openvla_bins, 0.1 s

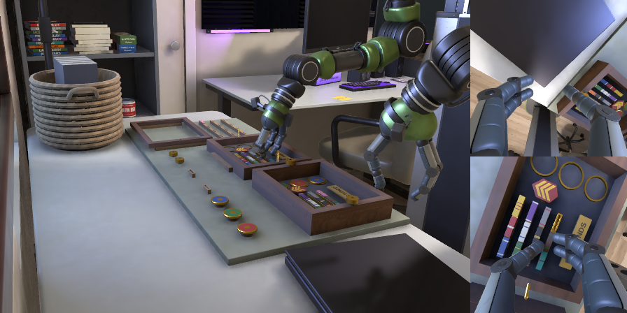R 86 -17 1253, -17 80 58, 62 -37 69, 13, tips 0 -16 145, 12 14 146, -12 15 146. L 285 50 803, -1 94 33, -81 -21 55, 47, tips 0 32 145, 12 -32 147, -12 -32 147. Base. Camera 1196, 2 -94 -33

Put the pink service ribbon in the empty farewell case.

128 123 127 128 128 128 26 128 128 128 128 128 128 128 128 128 128 128 128 128 128 128 95 128 128 128 128 128 128 128 128 128 128 128 128
